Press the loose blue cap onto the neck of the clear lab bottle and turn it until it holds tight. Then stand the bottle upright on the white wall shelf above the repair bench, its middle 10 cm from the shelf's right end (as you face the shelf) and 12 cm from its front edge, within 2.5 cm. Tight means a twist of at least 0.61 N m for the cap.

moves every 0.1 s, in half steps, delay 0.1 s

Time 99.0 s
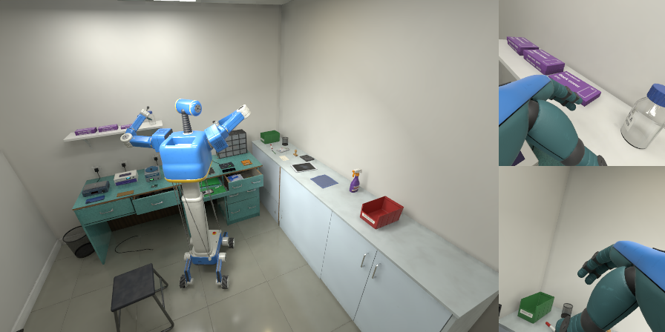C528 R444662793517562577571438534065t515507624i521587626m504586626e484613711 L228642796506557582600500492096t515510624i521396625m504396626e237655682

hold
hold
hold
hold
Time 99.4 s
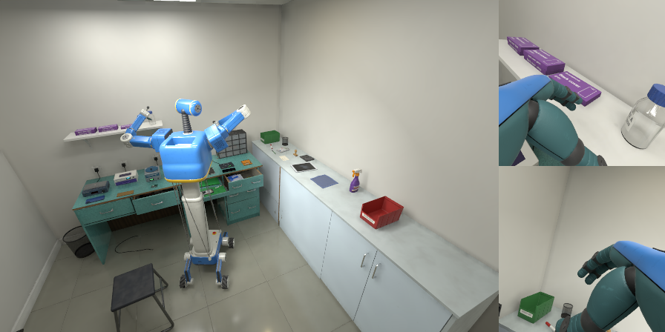C528 R444662793517562577571438534065t515507624i521587626m504586626e484613711 L228642796506557582600500492096t515510624i521396625m504396626e237655682

hold
hold
hold
hold
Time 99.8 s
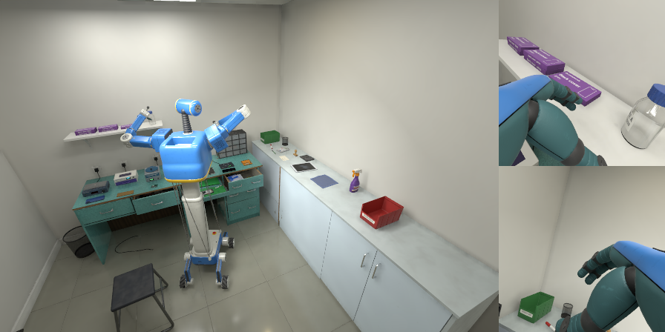C528 R444662793517562577571438534065t515507624i521587626m504586626e484613711 L228642796506557582600500492096t515510624i521396625m504396626e237655682

done
